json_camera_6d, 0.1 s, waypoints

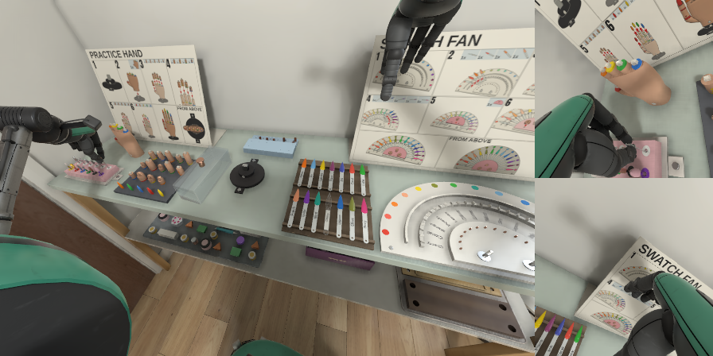R 214 -176 351, 10 70 71, 40 -68 61, 96, tips 15 -12 123, 21 106 124, 4 106 125, -13 107 122, -28 104 102. L -514 -64 605, -9 67 74, 25 73 -64, 0, tips 16 -38 124, 16 -55 126, 6 -44 70, -10 -41 62, -21 -39 56. Camera 405, -10 -70 -71
{"right": {"position": [0.214, -0.176, 0.351], "rotation": [-0.910, -0.229, 0.346, 0.404, -0.680, 0.612], "gripper": 0.096, "thumb": [0.015, -0.012, 0.123], "index": [0.021, 0.106, 0.124], "middle": [0.004, 0.106, 0.125], "ring": [-0.013, 0.107, 0.122], "little": [-0.028, 0.104, 0.102]}, "left": {"position": [-0.514, -0.064, 0.605], "rotation": [0.964, -0.123, 0.234, 0.248, 0.731, -0.636], "gripper": 0.000, "thumb": [0.016, -0.038, 0.124], "index": [0.016, -0.055, 0.126], "middle": [0.006, -0.044, 0.070], "ring": [-0.010, -0.041, 0.062], "little": [-0.021, -0.039, 0.056]}}

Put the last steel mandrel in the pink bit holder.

{"right": {"position": [0.215, -0.176, 0.351], "rotation": [-0.906, -0.234, 0.351, 0.411, -0.678, 0.609], "gripper": 0.096, "thumb": [0.015, -0.012, 0.123], "index": [0.021, 0.106, 0.124], "middle": [0.004, 0.106, 0.125], "ring": [-0.013, 0.107, 0.122], "little": [-0.028, 0.104, 0.102]}, "left": {"position": [-0.513, -0.063, 0.606], "rotation": [0.965, -0.123, 0.233, 0.247, 0.732, -0.635], "gripper": 0.000, "thumb": [0.017, -0.042, 0.123], "index": [0.017, -0.051, 0.125], "middle": [0.006, -0.044, 0.070], "ring": [-0.010, -0.040, 0.062], "little": [-0.021, -0.039, 0.057]}}
